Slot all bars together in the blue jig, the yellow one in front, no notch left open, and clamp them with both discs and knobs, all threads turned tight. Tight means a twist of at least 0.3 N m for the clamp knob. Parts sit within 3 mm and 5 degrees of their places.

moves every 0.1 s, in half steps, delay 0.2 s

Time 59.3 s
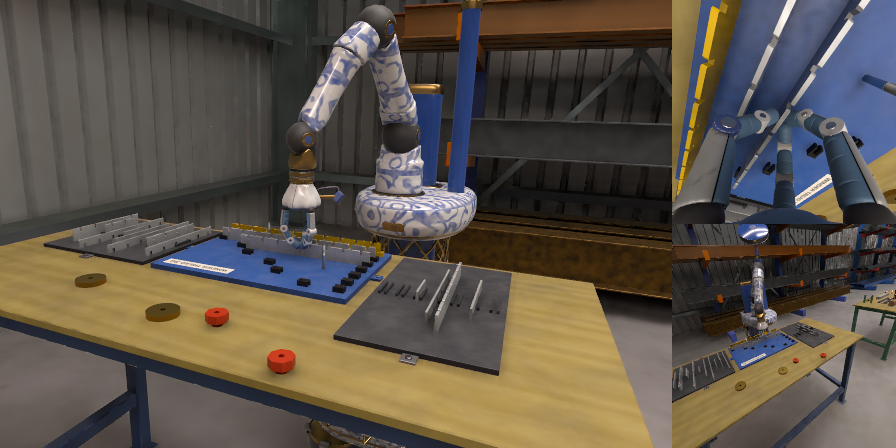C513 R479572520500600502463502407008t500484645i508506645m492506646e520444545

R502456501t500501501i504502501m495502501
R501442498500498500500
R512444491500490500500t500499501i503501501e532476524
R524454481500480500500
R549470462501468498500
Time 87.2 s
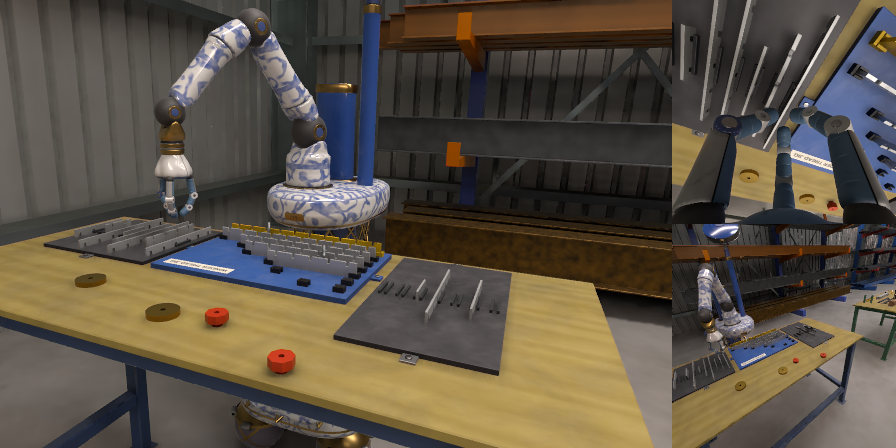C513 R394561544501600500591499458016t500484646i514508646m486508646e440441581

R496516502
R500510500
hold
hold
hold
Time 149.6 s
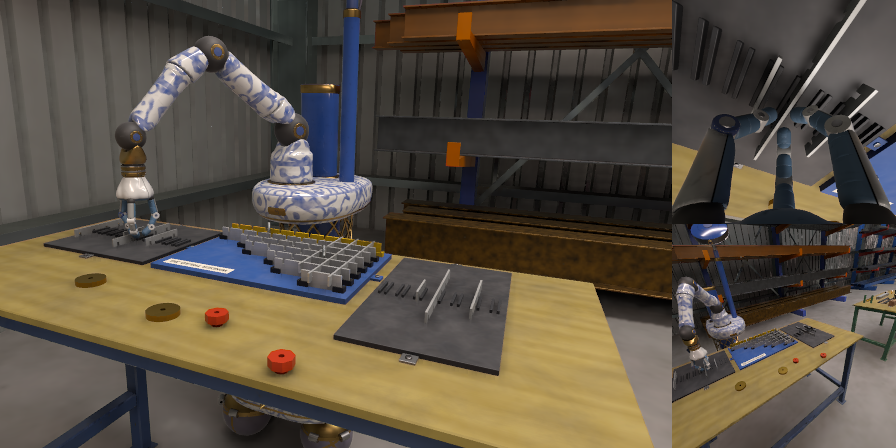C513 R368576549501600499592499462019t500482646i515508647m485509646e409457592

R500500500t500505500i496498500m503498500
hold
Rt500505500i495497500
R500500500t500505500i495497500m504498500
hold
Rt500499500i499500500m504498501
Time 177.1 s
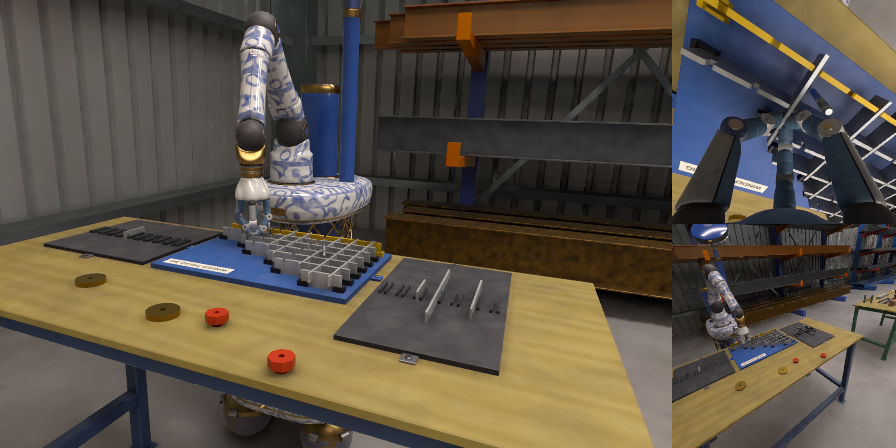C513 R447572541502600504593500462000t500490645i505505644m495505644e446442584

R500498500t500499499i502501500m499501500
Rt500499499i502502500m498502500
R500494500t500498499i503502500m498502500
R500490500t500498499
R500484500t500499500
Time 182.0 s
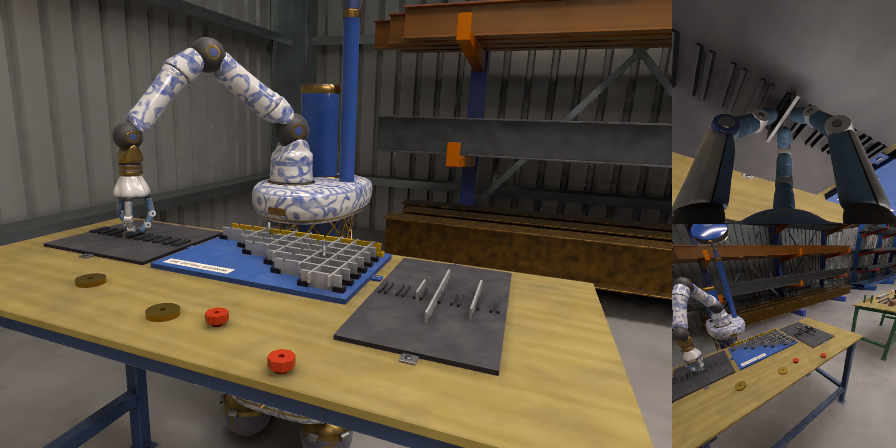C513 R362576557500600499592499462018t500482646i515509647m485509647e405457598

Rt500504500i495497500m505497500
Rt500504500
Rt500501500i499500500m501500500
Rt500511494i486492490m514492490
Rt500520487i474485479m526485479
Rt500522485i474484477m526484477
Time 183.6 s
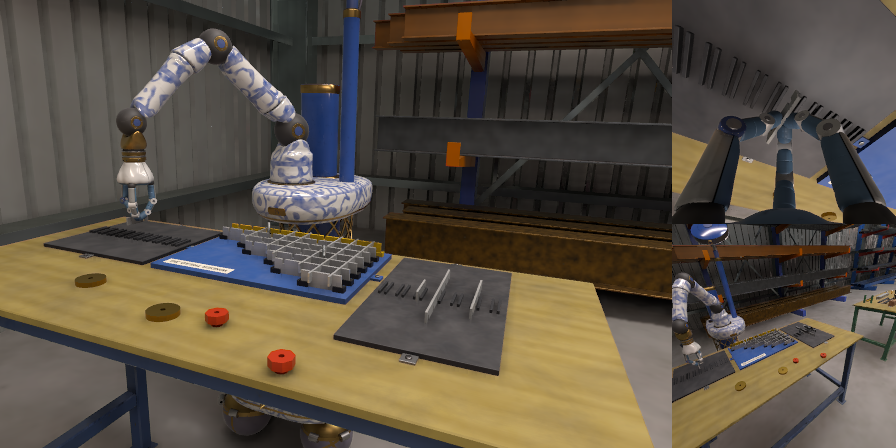C513 R367566557500600499592500462000t500490645i505504644m495504644e411450601

R625486496
R630488497
R631490496
R629490494
R629490494
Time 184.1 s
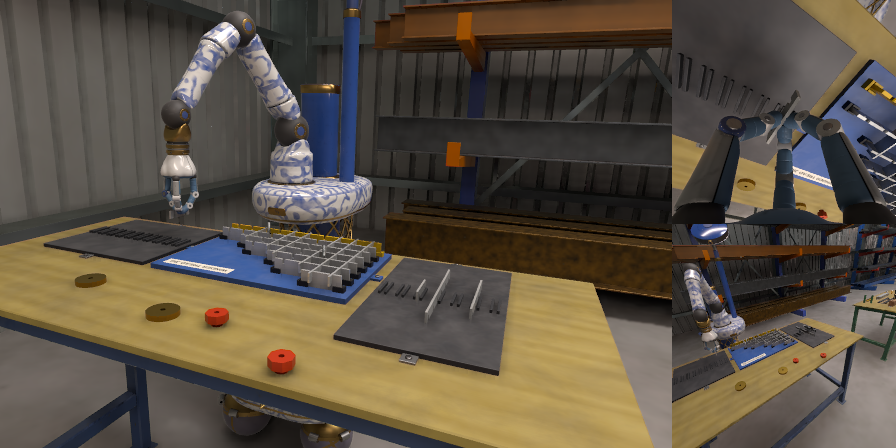C513 R398561557500600499592500462000t500490645i505504644m495504644e429438602

R625492496
R611498496
R592508494
R565522496
R538532499
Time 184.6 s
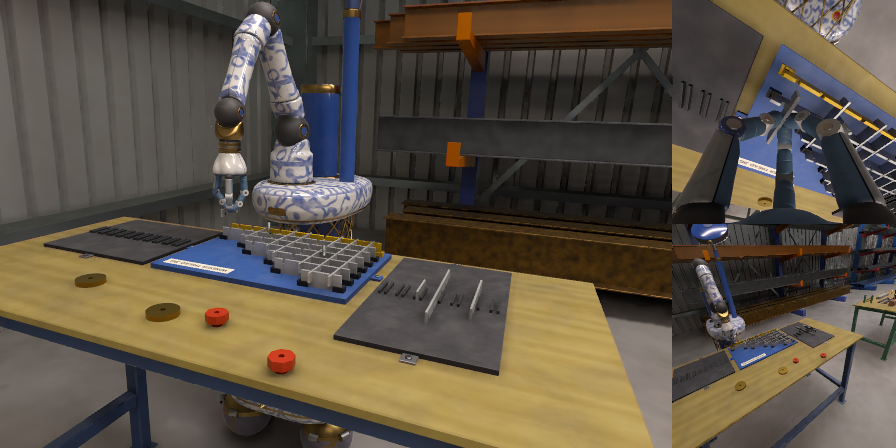C513 R431559556499600499592500462000t500490645i505504644m495504644e445432604

R516526499501498498500
R504516501
R500508500
R500504500
hold
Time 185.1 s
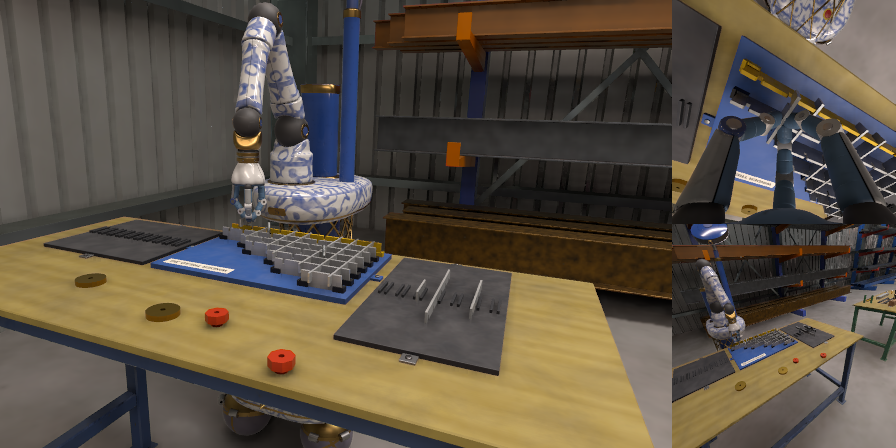C513 R441565555500600500593500462000t500490645i505504644m495504644e446433598

hold
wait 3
R498506499
R498512499501500498500
R498514499
R500514500
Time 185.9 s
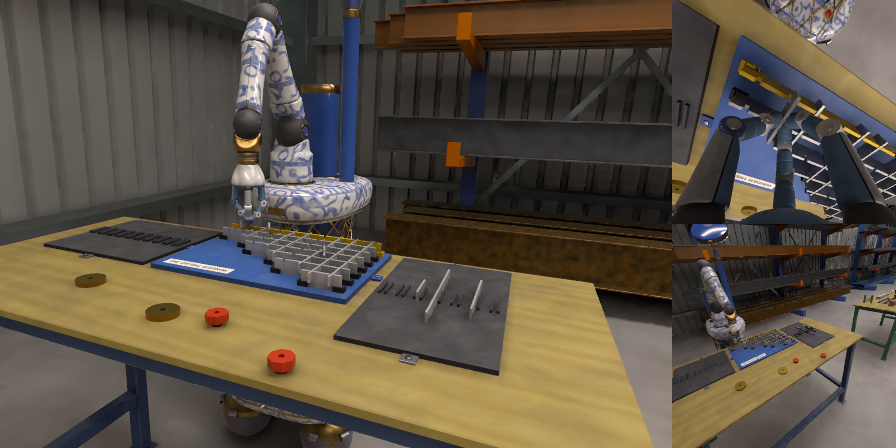C513 R441566555500600500593500462000t500490645i505504644m495504644e446434597

R500514500
R501512498
R500510500
R500508500
R500508500
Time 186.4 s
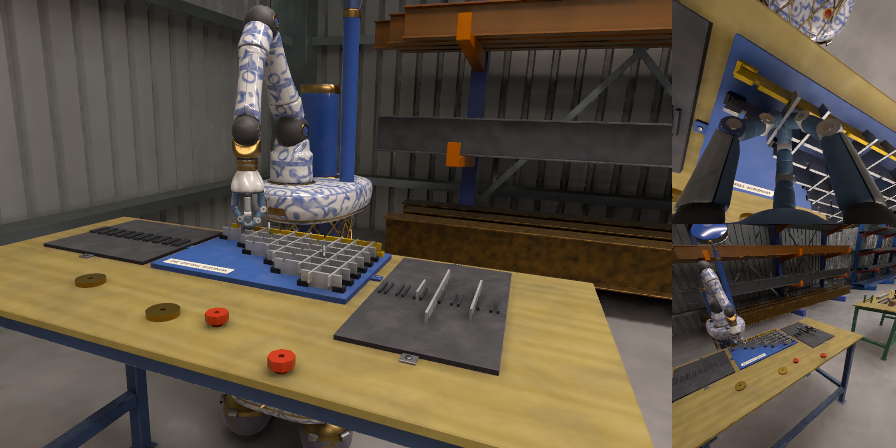C513 R441570555501600501593499462000t500490645i505504644m495504644e444436594

R500506500
hold
hold
Rt500513492i484490488m516490488
R501500498t500499500i499500500m501500500
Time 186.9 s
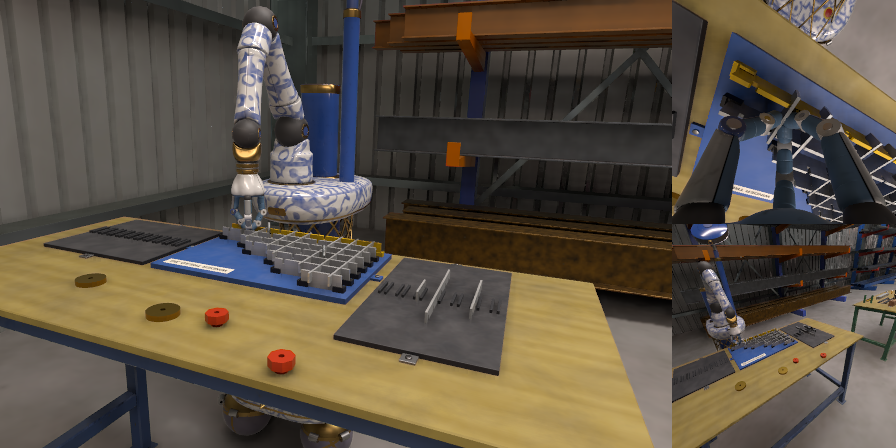C513 R441572555501600501593499462000t500490645i505504644m495504644e444437592

Ri501500500m499500500
Rt500499500i501501500m499501500
R500500500t500499499i501501499m498501499
R500498500t500499499i502502500m498502500
R500494500t500498499i503502500m497502500
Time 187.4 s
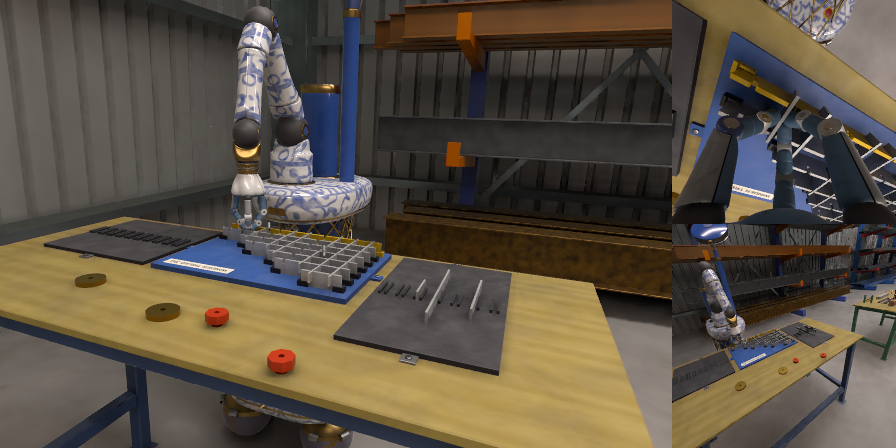C513 R441572555501600501593499462003t500487646i506504644m494504644e444437592

R500490500i502501500
R500484500t500499500i503501500m497502500
R500478500t500499501i505502501m496502501
R500466500t500498502i505502502m495502502
R500458500i505502502
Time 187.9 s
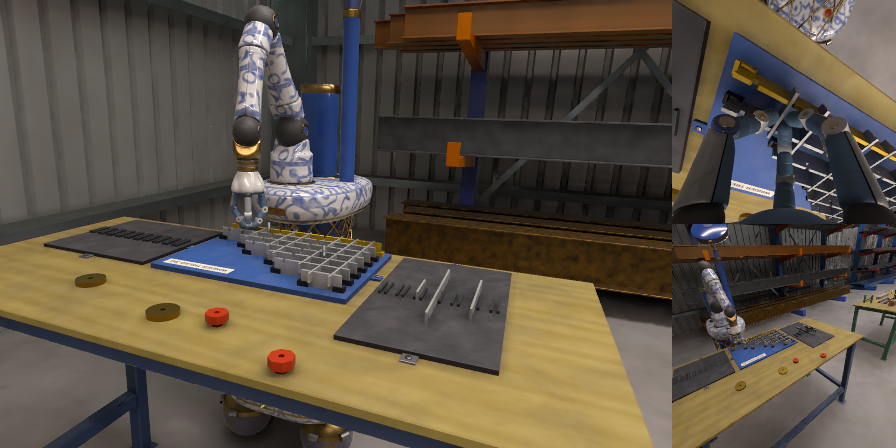C513 R441570555501600501593499462009t500485645i509506644m491507644e445436594

R500462500m497501502
R500474500t500499500i502501501m498501501
R500486500
hold
Rm499500500
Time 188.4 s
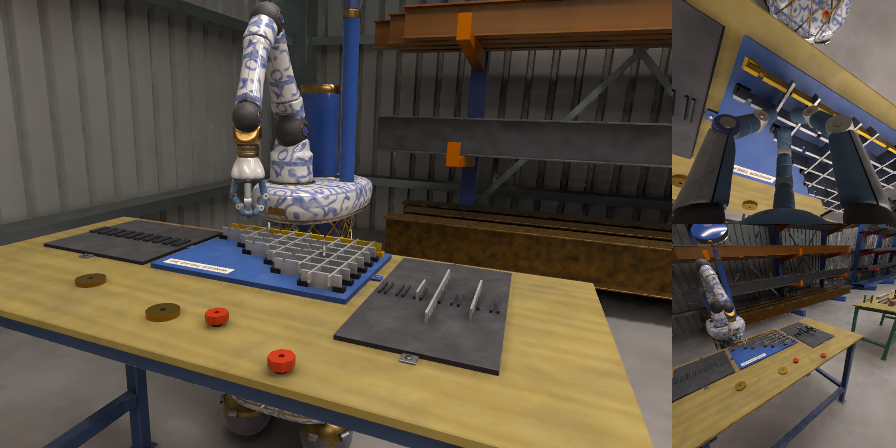C513 R441561555501600501593499463018t500482647i515509646m486509646e447432602

hold
hold
B500504500
B501511500
B502519500
B502527500
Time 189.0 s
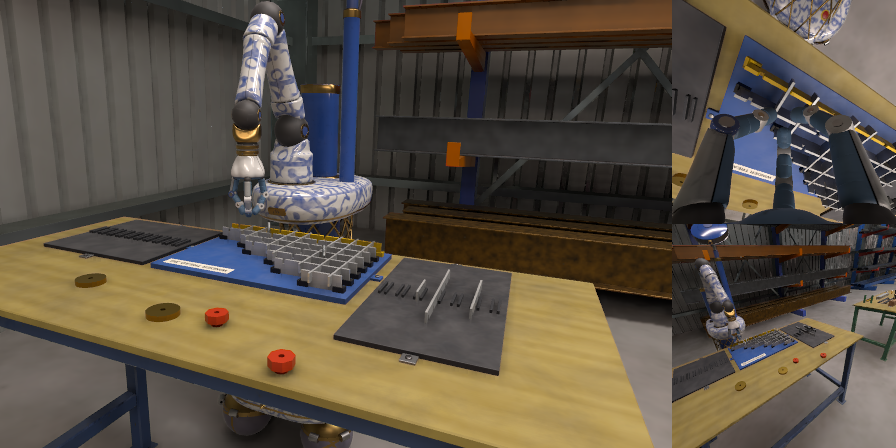C513 R442560555501600501593499463020t500482646i515509646m484509646e448432602

B502533500
B503539500
B504544500
B504548500
B504551500
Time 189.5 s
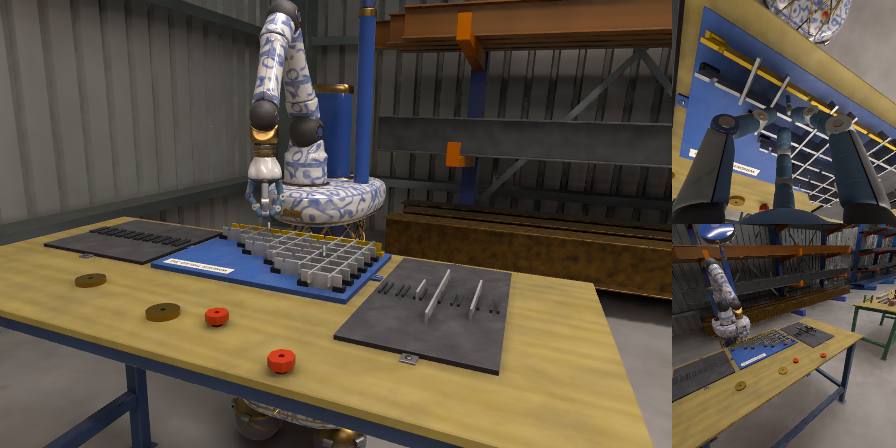C513 R456560548501600501593499463020t500482646i515509646m484509646e462432595

B504553500
B504553500
B504553500
B504551501
B504548501
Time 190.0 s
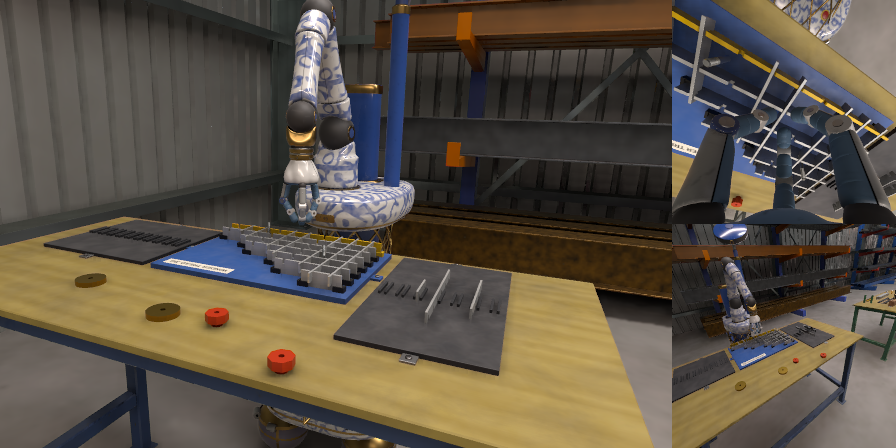C513 R483560534501600501593499463020t500482646i515509646m484509646e492432580

B503543500
B503538500
B503532500
B502526500
B501519500
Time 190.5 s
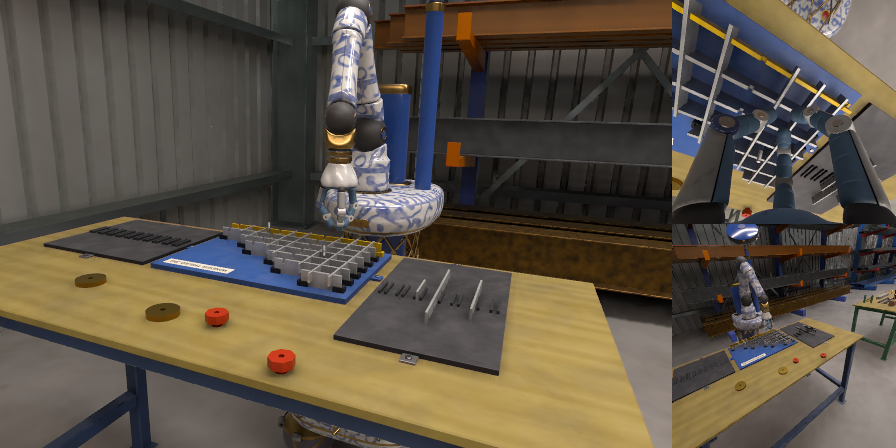C513 R503560524501600501593499463020t500482646i515509647m484509646e509432571

B501511500
hold
hold
hold
hold
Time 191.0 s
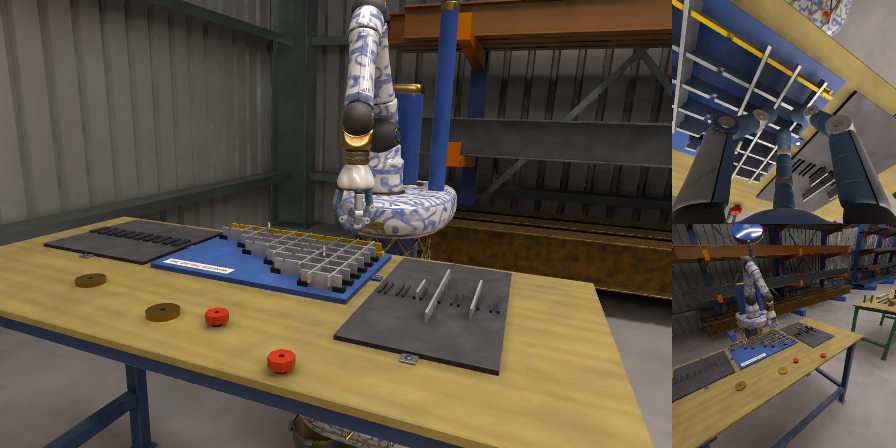C513 R511560520501600501593499463020t500482646i515509647m484509646e517432567

hold
hold
R506500492t500501500i499499500m501499500
R514500481t500502499i496498498m503498498
R524500465t500508497i490494495m510494495
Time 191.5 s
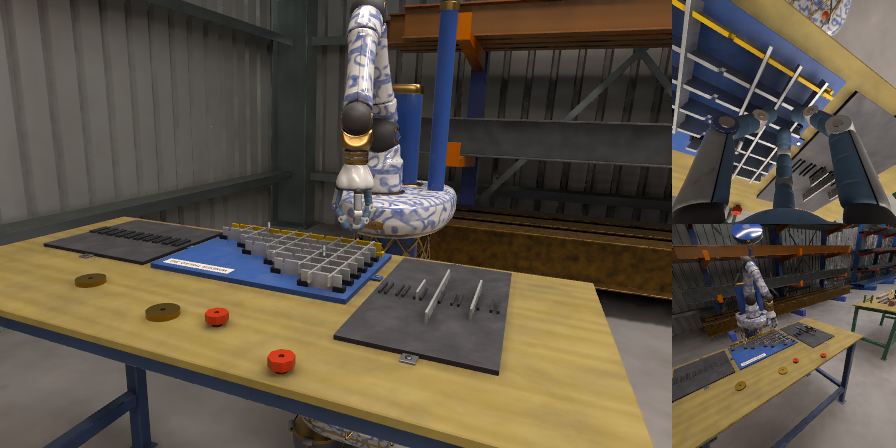C513 R511560520501600501593499463020t500482646i515509646m484509646e517432567

R533500452t500501500i498499499m502499499
R545502434t500506498i493496497m507496497
R556502419t500497502i505503503m495503503
R563500410
R568500403497500500500t500496502
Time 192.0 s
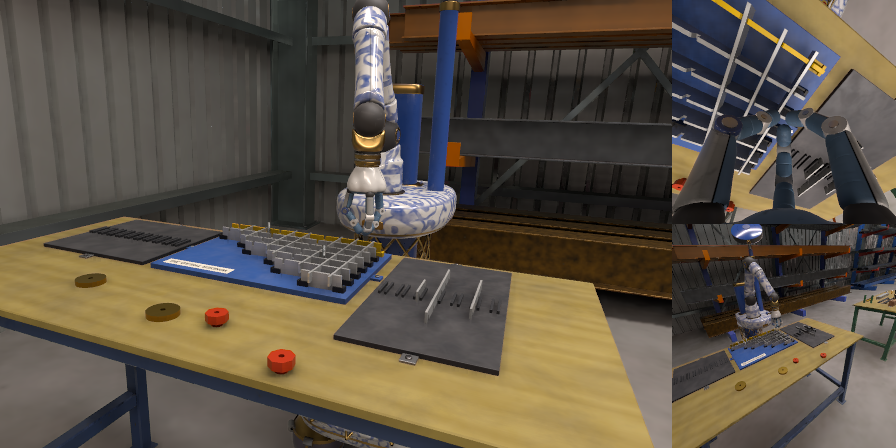C513 R519561509501600501593500463008t500486645i509505644m490506644e518435560

R570502400
R570502400
R569502402497500500500
R566504405
R558512416
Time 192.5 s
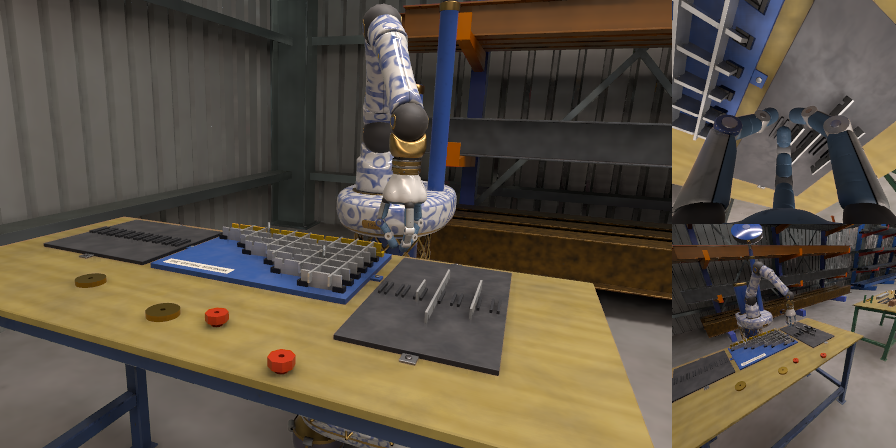C513 R537561483501600501593500463016t500484647i514508646m486508646e524445543

R547520430497500500500
R530526453
R518530473
R506526489
R500518497
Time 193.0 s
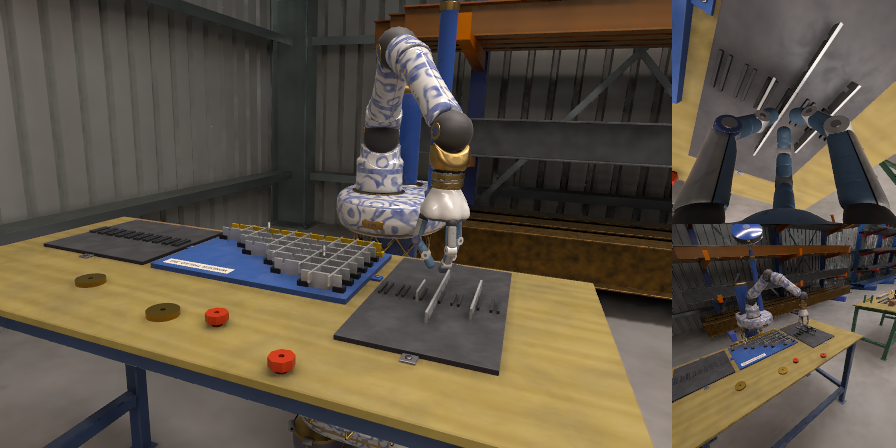C513 R552566462500600501593500462016t500484647i514508646m486508646e533461528

R500510500
hold
hold
hold
R499500502
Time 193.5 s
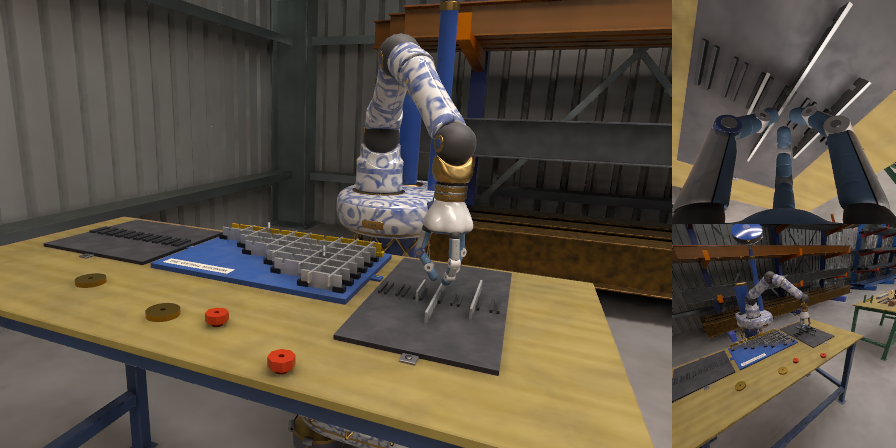C513 R553570461500600500593500462016t500484647i514508646m486508646e533462527

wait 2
R498506499
R498514499501502498500
R498518499
R500518500
R500516500
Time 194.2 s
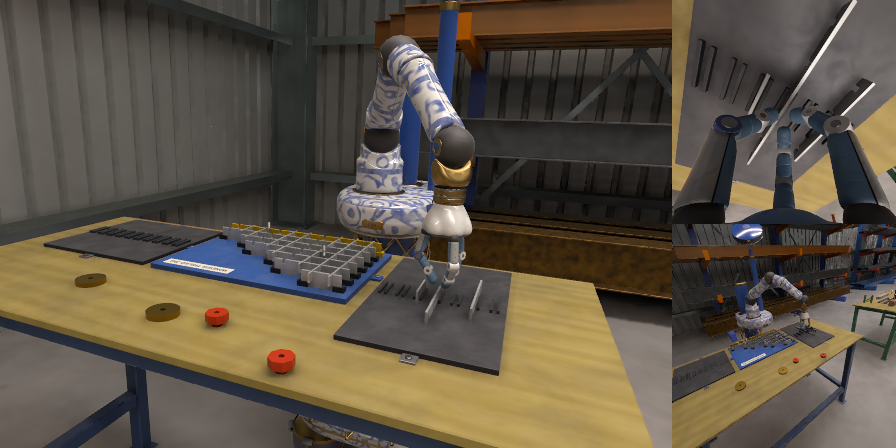C513 R553572461501600500592499462016t500484647i514508646m486508646e533463526

R500514500
R500510500
R499506502
hold
hold
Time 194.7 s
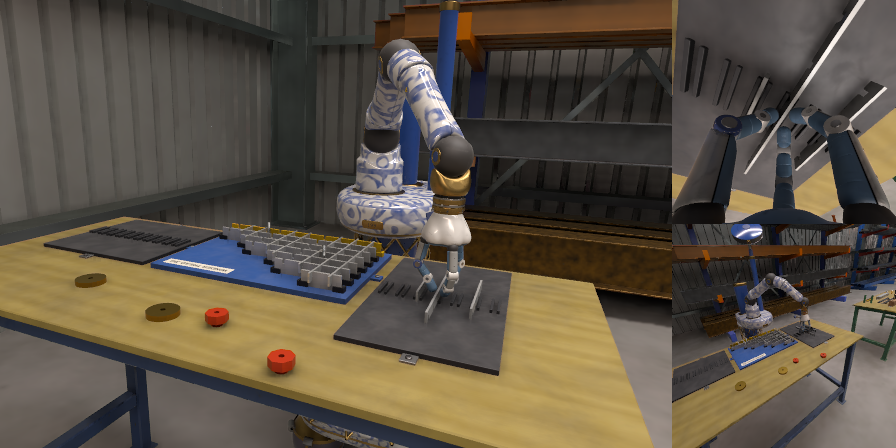C513 R553576461501600500592499461016t500484647i514508646m486508646e533466525

R500500500
hold
Rt500503500i498499500m502499500
R500500500t500505500i496498500m504498500
R500502500t500505500
Rt500505500i496498500m504498500
Rt500505498i494496497m506497497
Rt500516490i480488486m519489486
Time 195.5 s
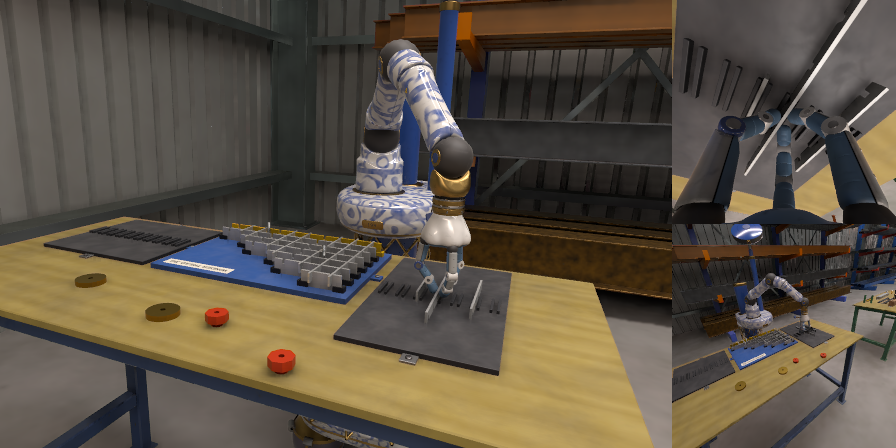C513 R553576461501600500592499461010t500488647i511507647m488507646e533466525

Rt500525483i471482474m529482475
Rt500522485i477485480m522485481
Rt500523485i478484481m523485481
R500496500i476484479m523485480
R500492500t500523485i475484478m524484479
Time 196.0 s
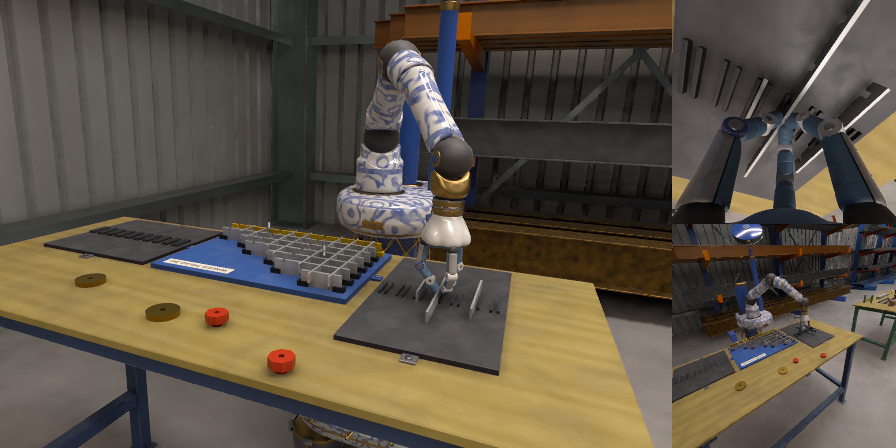C513 R553576461501600500592499461000t500491645i505505644m495505643e533466525

R500484500
R499474502
R499456502
R495442504
R480442517m523484480
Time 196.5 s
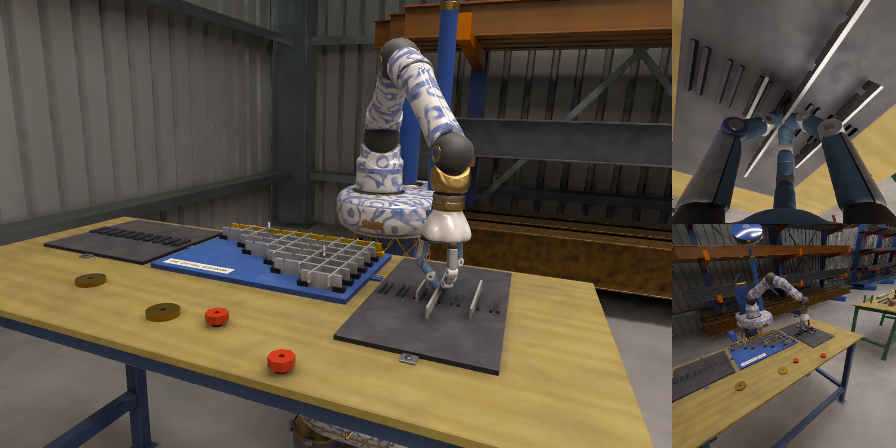C513 R552573461501600500592499461000t500491645i505505644m495505643e533464526

R462448531
R438460549
R420472563
R409480572
R402486577
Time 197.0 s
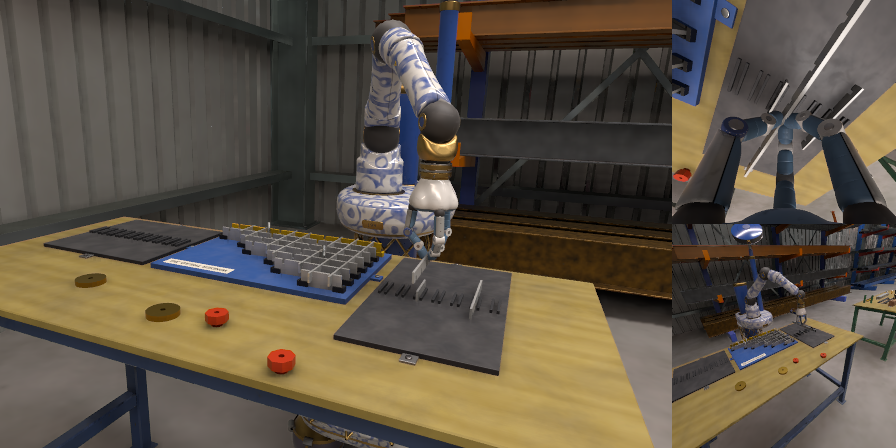C513 R542559469501600500592499462000t500491645i505505644m495505643e525450538

R401490578
R402490577
R402490577
R402490577
R405490576
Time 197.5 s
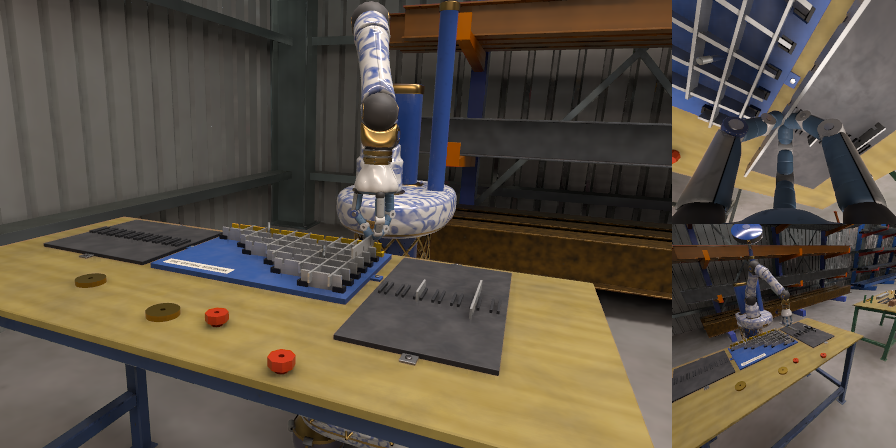C513 R518556488501600499592499462000t500491645i505505644m495505643e516441551

R406490575
R414496568
R426506559
R448520543
R465530526
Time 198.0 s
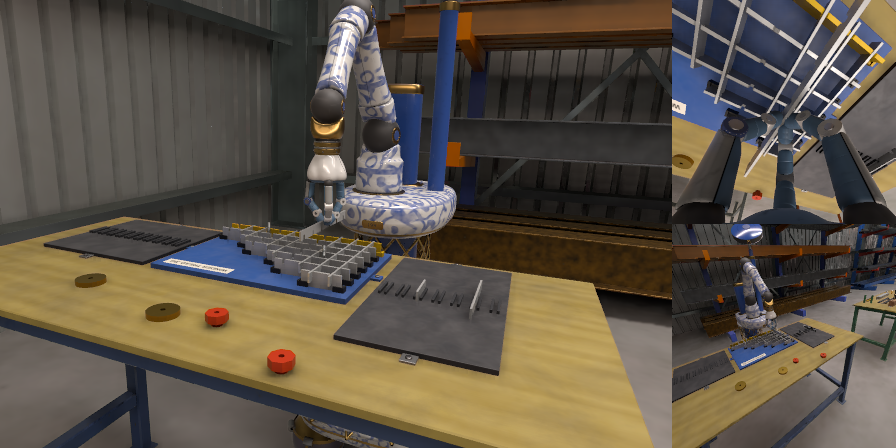C513 R492554508501600499592499462000t500491645i505505644m495505643e509435565

R483540512
R495542504
R500532500
R500518500
R500506500
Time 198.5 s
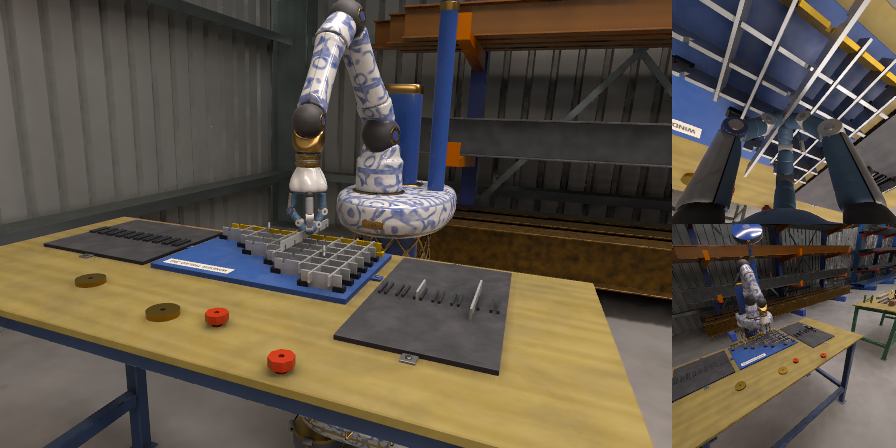C513 R484564514501600500592499462000t500491645i505505644m495505643e502438562

R502502501
hold
hold
hold
hold
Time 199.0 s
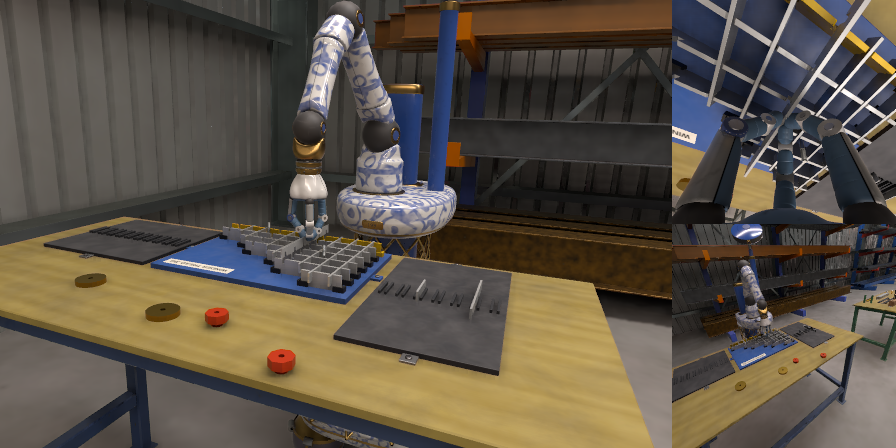C513 R484566515501600500592499462000t500491645i505505644m495505643e502439561

hold
R498504496502500501500
R496508495502500504500
R498510496
R500512500
R500512500
R500512500
R500510500
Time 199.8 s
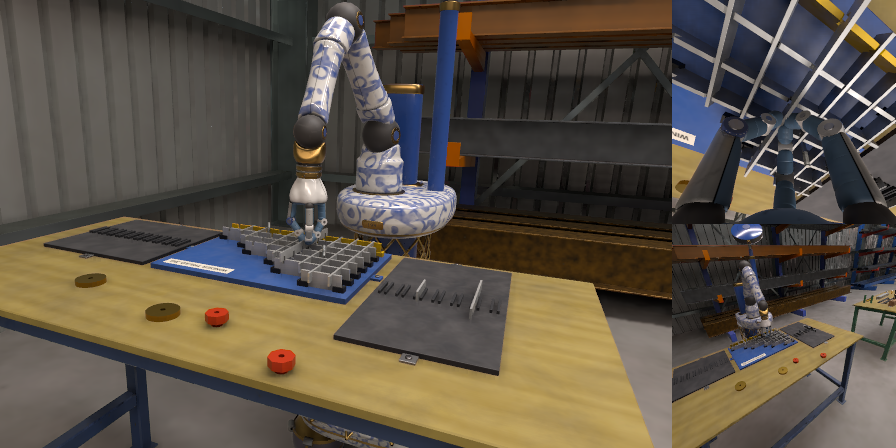C513 R483569514499600501592501462000t500491645i505505644m495505643e501440559

R500508500
R500506500
R500504500
hold
hold
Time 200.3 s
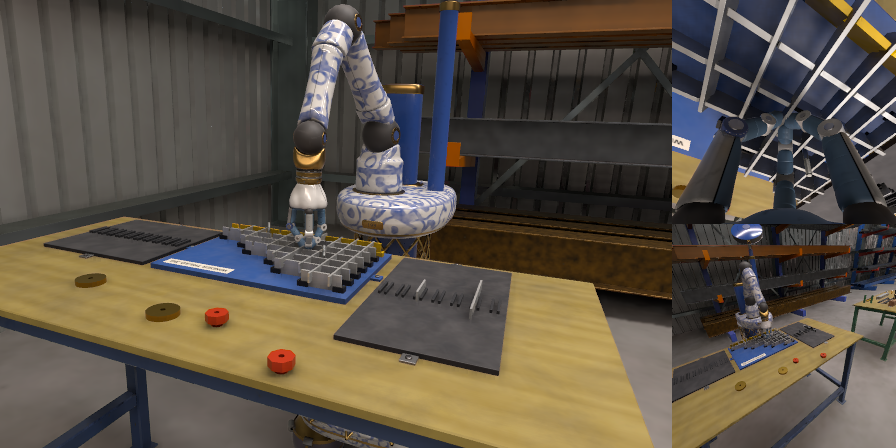C513 R483572514499600501592501462000t500491645i505505644m495505643e500442557

hold
R502500501t500512493i487491490m513491491
R503500500t500499500i499500500m501500500
Ri501500500m499500500
Rt500499500i501501500m499501500
R502498501t500499499i502501499m498501499
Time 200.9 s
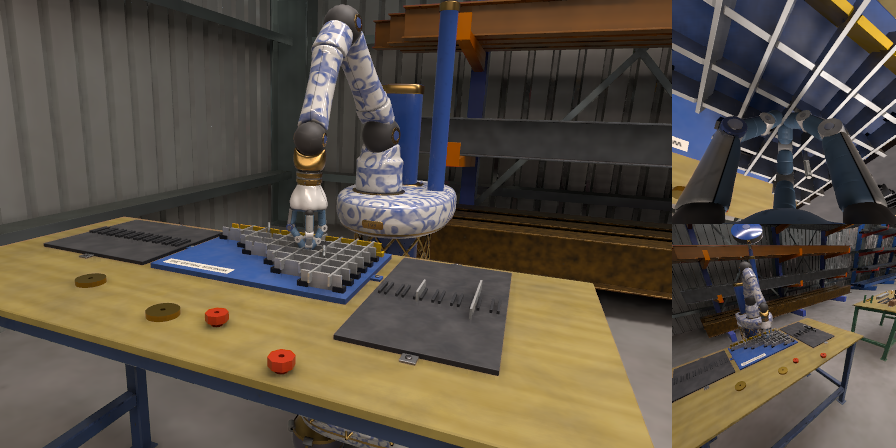C513 R484572514499600501592501462003t500488646i506505645m494505644e500442557

R502496501t500499499i502502500m498501500
R500494500t500498499i503502500
R500490500
R500484500
R500476500t500498500i503501501m497501501
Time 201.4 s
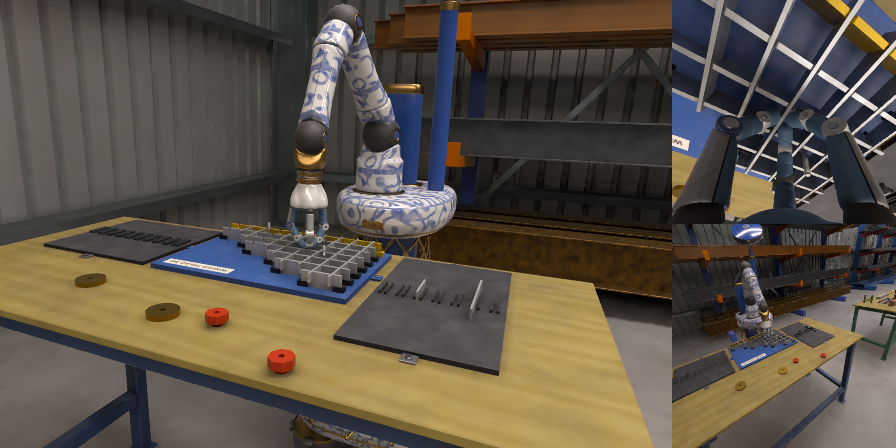C513 R484571514499600501592501462008t500486645i509507644m492507644e501442557

R500460500t500498501i504501502m495502502
R501448498t500498501i505501502m494502502
R510450493
R524458485
R543472470t500499500m498500501
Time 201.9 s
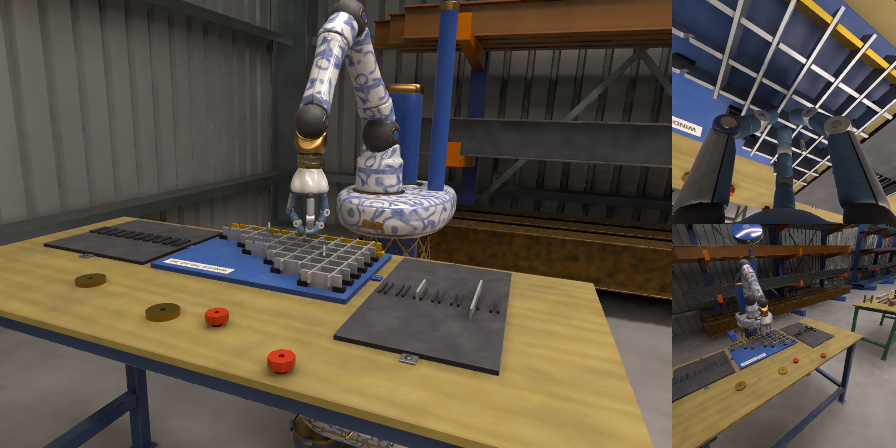C513 R484561513499600501592501462015t500483646i513508646m487508645e504437562

R564486455m499500501
R580496443
R592502437
R598506433
R600508430498500499500
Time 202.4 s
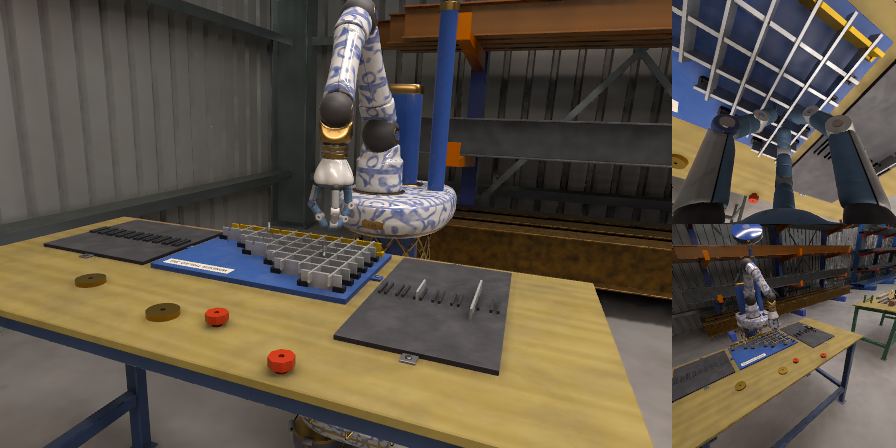C513 R500556502499600501592502462018t500482646i514509646m485509647e511436561

R599508432e537524450
R599508432e540526450
R600508433500502497500e540530450
R600508430
R600506430497500498500
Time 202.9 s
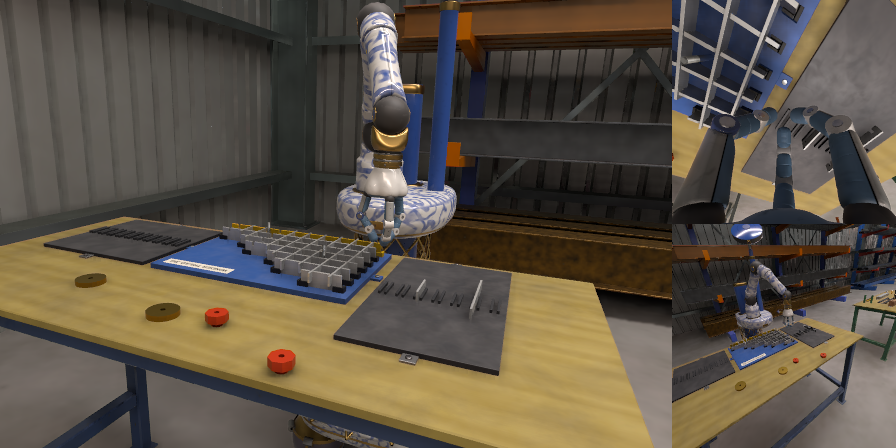C513 R528558484499600501592501461018t500482646i514509646m485509647e520442547

R600506433
R598508433
R595510434
R583516442
R569524454
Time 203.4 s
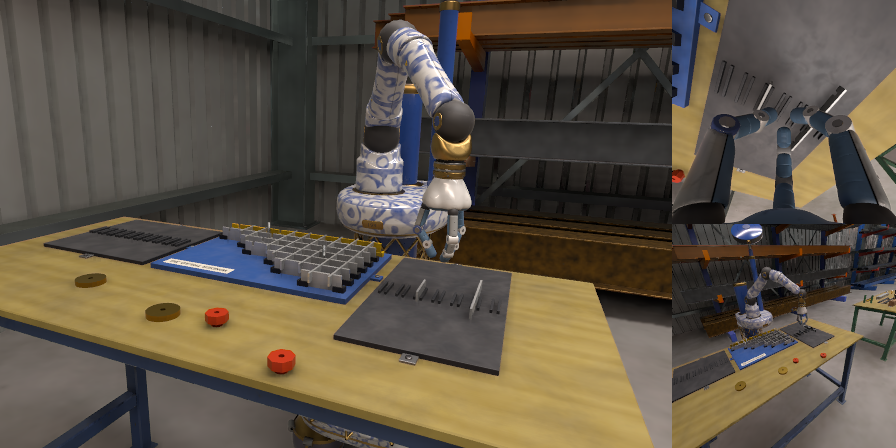C513 R558561464500600501592500461018t500482646i514509646m485509647e535457531

R547530468
R524534481
R509526492
R502516497
R500508500
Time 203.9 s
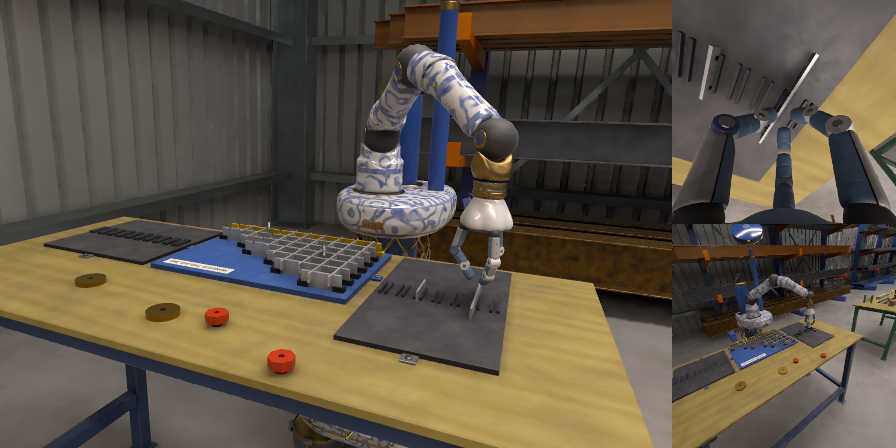C513 R569568456500600501592500461018t500482646i514509646m485509647e542468524

R499504502
hold
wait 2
R500500500
hold
hold
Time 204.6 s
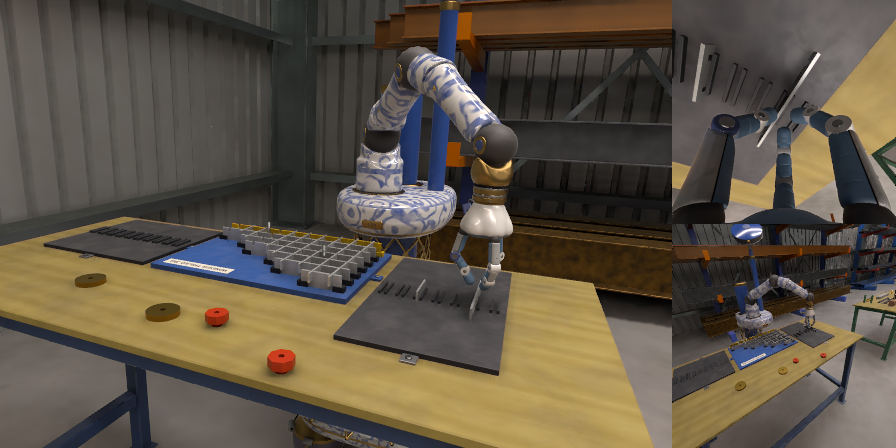C513 R569570456500600500592500461018t500482646i514509646m485509647e542469524

R500506500498502499500
R500514500
R498518499
R498520499
R500518500
R500514500
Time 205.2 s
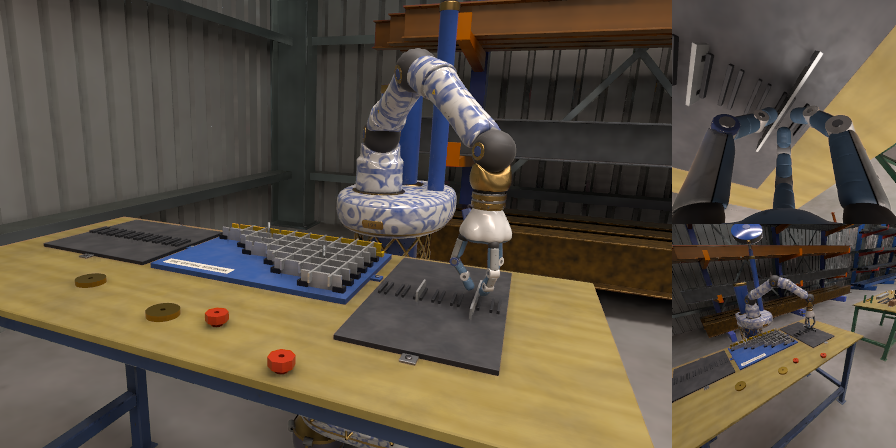C513 R569573456501600500592499460018t500482646i514509646m485509647e542470523

R500510500
R500506500
hold
hold
R499500502t500502500i499499500m502499500
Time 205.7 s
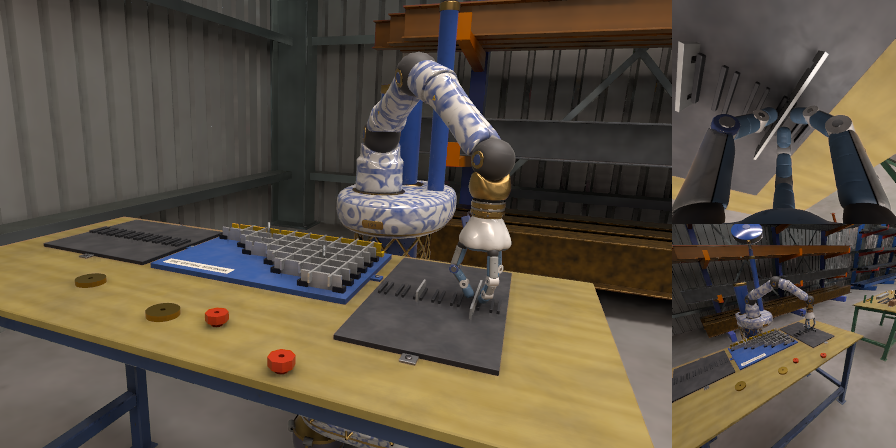C513 R569576456501600500592499460018t500482646i514509646m485509647e543472522

R499502502t500504500i497498500m504498500
Rm504498500
R500500500t500504500i496498500m505497500
Rt500504500i496498500m504498500
Rt500504500i496498500m503498500
Rt500510495i487492492m514492491
Rt500520487i475485480m526484479
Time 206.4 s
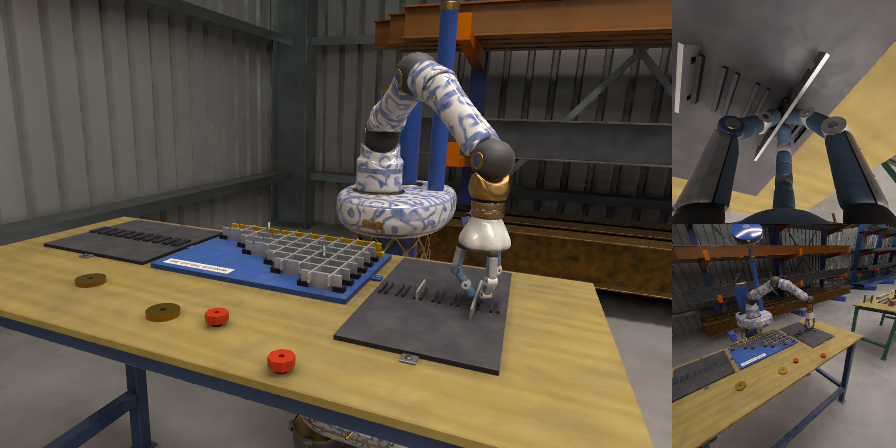C513 R569576456501600500592499460009t500487646i511506646m490506647e543472522

R500498500t500524483i474484476m528483474
R500492500t500520487i478486481m523485480
R500482500t500521486i477485480m525484479
R499472502t500523485i475484478m527483477
R495454504t500524484i474483476m527483475
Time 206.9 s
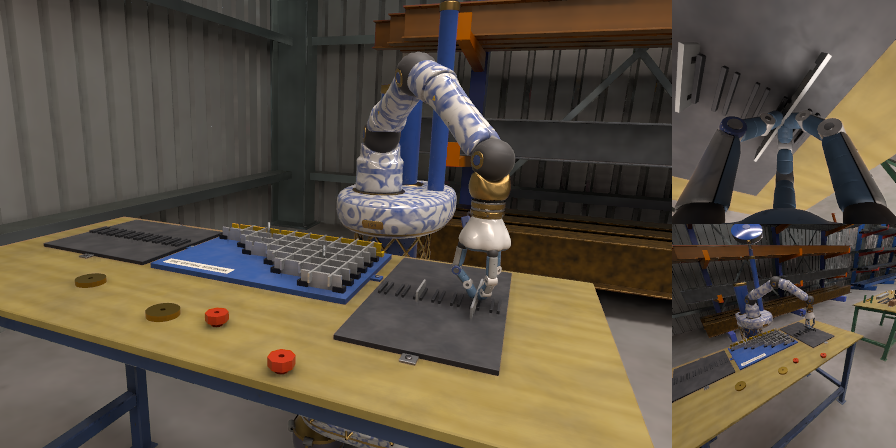C513 R569575456501600500592499460000t500490645i505505644m495505644e543472522

R488440509i474484477
R469440524t500523485m526483476
R446450539i475484478
R424468555
R406484569m526483477
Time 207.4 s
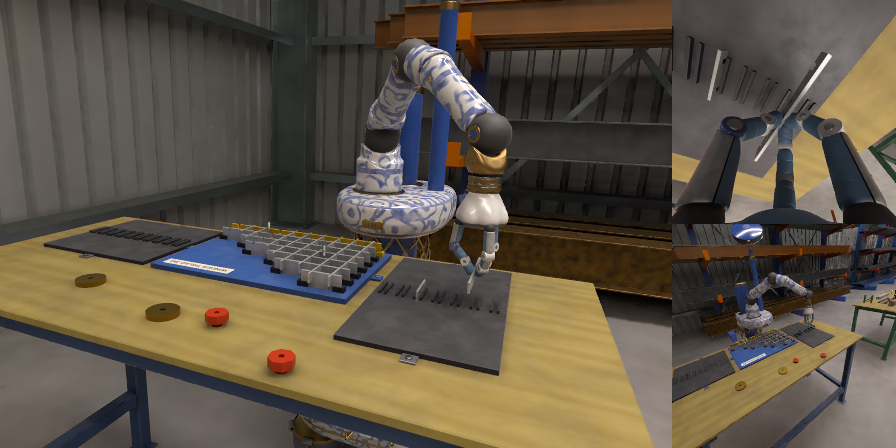C513 R566564459501600499592499460000t500490645i505505644m495505644e540463527

R395492576t500522486i475484479
R391496578
R391498578
R393498580i476485479m525484478
R393496580
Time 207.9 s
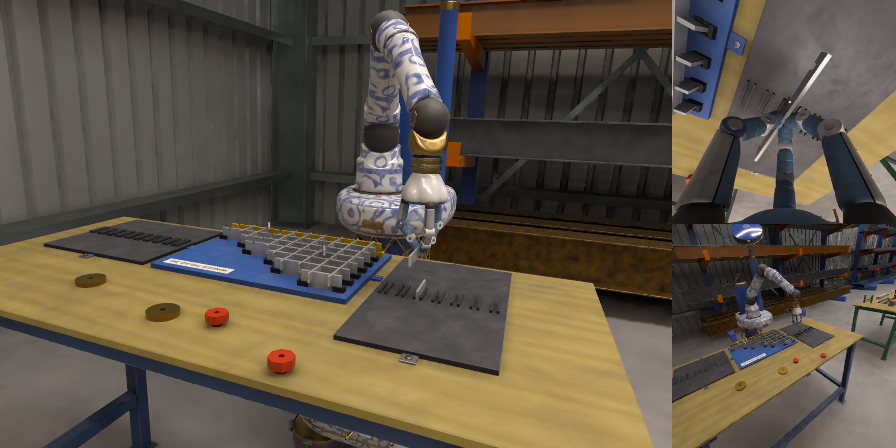C513 R538559479501600499592498460000t500490645i505504644m495504644e523444544

R393496580503498500500i477485480
R394498578t500521487m524484479
R392498577
R392496577
R394498578
